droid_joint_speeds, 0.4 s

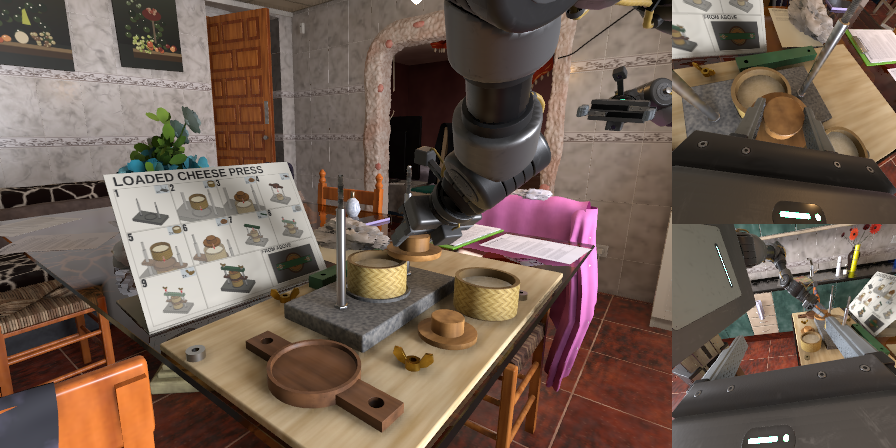R joints 42 43 -28 125 -58 39 -119, 359 -97 371, -35 93 -10, 93 36 10, 110. L joints 84 95 -142 137 24 -32 -116, 385 423 158, 80 -14 -59, -18 -98 0, 51. Torso joints 777. Base. Camera -129 855 337, 86 -46 -23, -48 -88 -1

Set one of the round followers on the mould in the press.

[0.00, 0.00, 0.01, 0.01, 0.00, 0.00, 0.01, 0.00, 0.05, -0.16, 0.19, -0.29, -0.27, 0.08, 0.35, 0.63, 0.000, 0.000, 0.000, 0.000]
